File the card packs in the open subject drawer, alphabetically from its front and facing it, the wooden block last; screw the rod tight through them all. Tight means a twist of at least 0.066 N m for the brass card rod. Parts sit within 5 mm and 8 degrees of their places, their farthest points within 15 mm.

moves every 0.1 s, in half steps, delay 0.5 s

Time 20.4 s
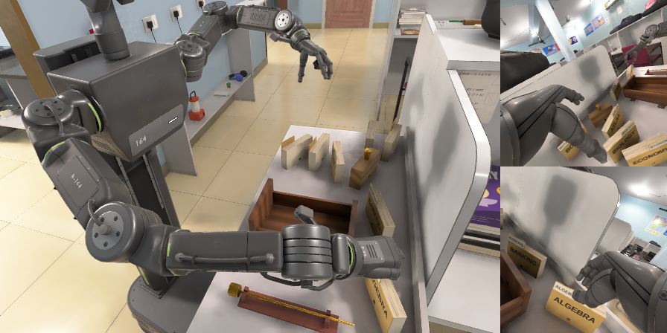C536 R550620337525591534596472503015t513525604i520553605m505553605r492534556l482533550e445593339 L543589477500591458431530565081t513511603i520411604m506411605r492466556l482467550e467556557

hold
hold
hold
hold
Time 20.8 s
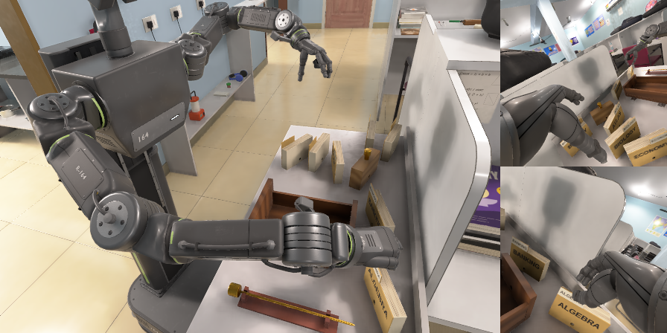C536 R550619339525591533596472503015t513525604i520553605m505553605r492534556l482533550e445593340 L544589480500590457430531565081t513511603i520411604m506411605r492466556l482467550e468557558

hold
R501498498500502500500
R507498494
R510498491500504500500
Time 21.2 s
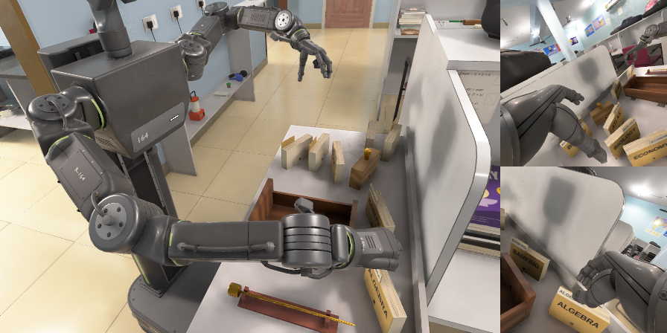C536 R550619339525591533596472503015t513525604i520553605m505553605r492534556l482533550e445593340 L544589481500590457430531565081t513511603i520411604m506411605r492466556l482467550e468557558

R510498491
R506498492
hold
hold
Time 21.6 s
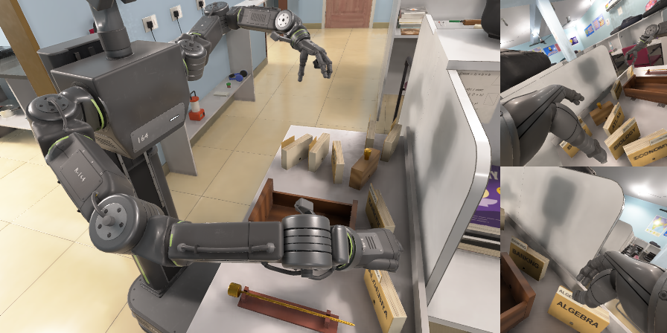C536 R550619339525591533596472503015t513525604i520553605m505553605r492534556l482533550e445593340 L544589480500591457430531565081t513511603i520411604m506411605r492466556l482467550e468557558

hold
R498514499
R498528499
R498540501
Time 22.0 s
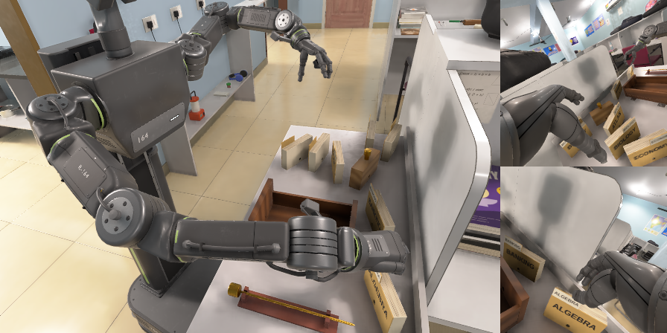C536 R552619337525591533596473501015t513525604i520553605m505553605r492534556l482533550e448592341 L544589480500590457430531565081t513511603i520411604m506411605r492466556l482467550e468557558

R496540501t500503500i500498500m500497500
R496538501t500505500i500496500m500495500
R496534499t500505500m500494500
R496522499t500505500i500496500m500494500
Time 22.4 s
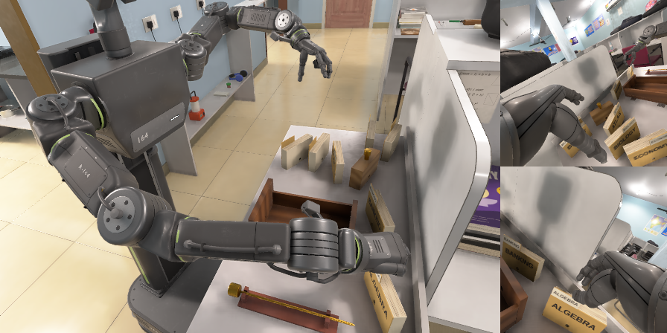C536 R553620337526591532596473501015t513525604i520553605m505553605r492534556l482533550e448592342 L544589480500590457430531565081t513511603i520411604m506411605r492466556l482467550e468557558

Rt500504500i500496500m500494500
Rt500504500i500496500m500495500
Rt500505500i500495500
Rt499500500i500495500m500499499
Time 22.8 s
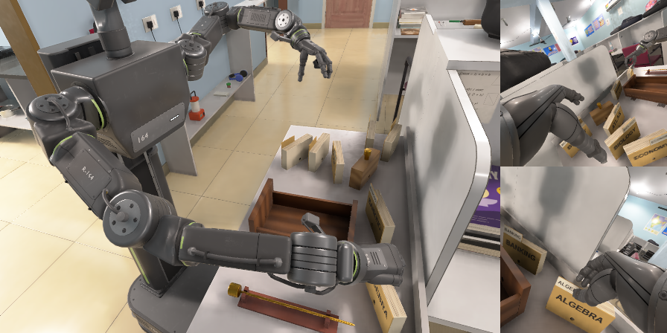C536 R553628337526591533596473501009t513528605i520551605m505550606r492534556l482533550e448595344 L544589480500591457430531565081t513511603i520411604m506411605r492466556l482467550e468557558

Rt500508497i499497499m499494497
R498492501t503524488i497490494m498487492r500500498l501500498
R498478501t505537477i496484491m498481488
R498454501t506539473i496481489m497479486r500500497l501500498
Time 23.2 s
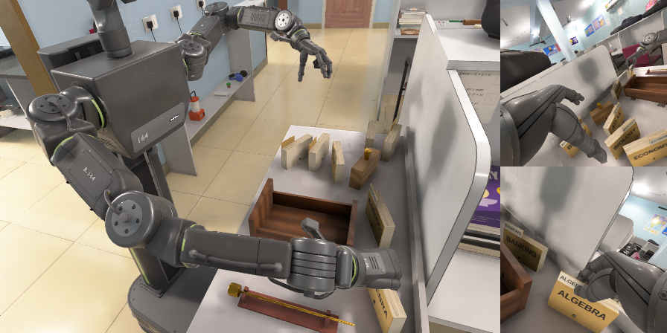C536 R552630337526591532596472501000t513532605i520546605m506544606r492534556l482533550e449596344 L544589480500590457430531565081t513511603i520411604m506411605r492466556l482467550e468557558

R496430499t506537474l501500498
R491406505r500500498
R483390513500502500500r500500498l500500498
R468394534498508499500t505536475r500500498l500500498e461474453
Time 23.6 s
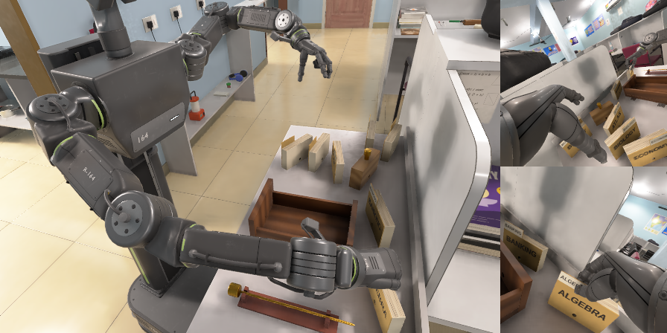C536 R553630337525591532596473501000t513535604i519545605m506543605r492534555l482533549e449596344 L544589480500591457430531565081t513511603i520411604m506411605r492466556l482467550e468557558

R445422562496512499500e437490443
R425454587496516499500r500500498l500500498
R413478601496518499500
R410492606496518499500
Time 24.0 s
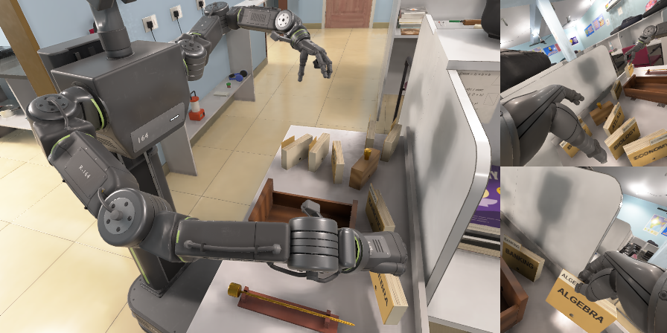C536 R552620337526591532596473501000t514536604i519545605m505543606r492534552l483533547e448592342 L544589480500590457430531565081t513511603i520411604m506411605r492466556l482467550e468557558

R411498608494518500500r500501498l500501499
R413496607494518500500
R412496605494518500500
R412496605494518500500e497514503
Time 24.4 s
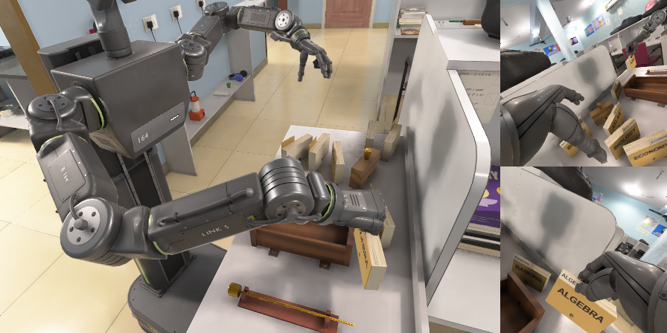C536 R544605348528592527596472494000t514536604i519545605m505543606r492534550l482533545e438590333 L544589480500590457431531565081t513511603i520411604m506411605r492466556l482467550e468557558

R410496606493520498500e511492503
R414498603494518500500e526466503
R418502597494518500500e537432499
R433514578496514501500e539408499
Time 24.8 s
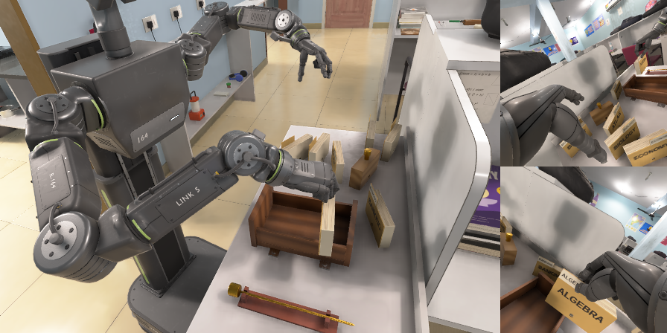C536 R529604367531593520595471484000t514536604i519545605m505543606r492535548l482534543e429593329 L544589480500590457430531565081t513511603i520411604m506411605r492466556l482467550e468557558

R456526548e527420498
R477530521498504501500e515450500
Rt504536475m497479485r500501499l500501499
hold
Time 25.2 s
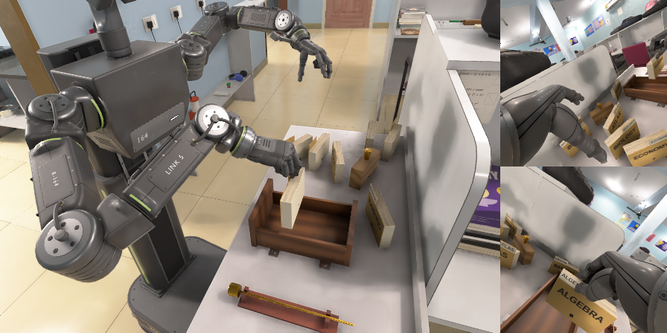C536 R515604384534593512592469475000t514536604i519545605m505543606r492535548l482534543e430593329 L544589480500590457430531565081t513511603i520411604m506411605r492466556l482467550e468557558

hold
hold
R488510503497494503500e500486500
R481520506493490506500e499476498
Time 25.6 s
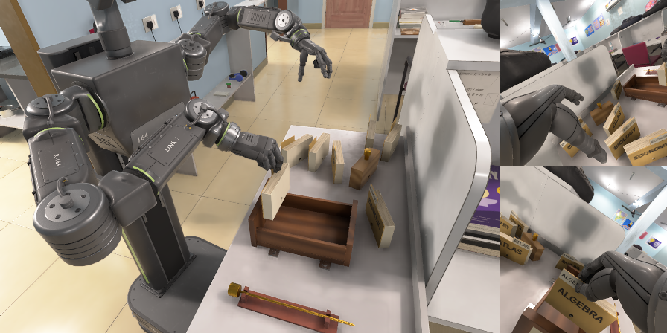C536 R508607393535593509590469470000t514536604i519545605m505543606r492535548l482534543e435580329 L544589480500590457430531565081t513511603i520411604m506411605r492466556l482467550e468556558

R473526508492488509500e499468496
R471526507493490506500e499464498
R475524507e502472501
R481522508e505482503
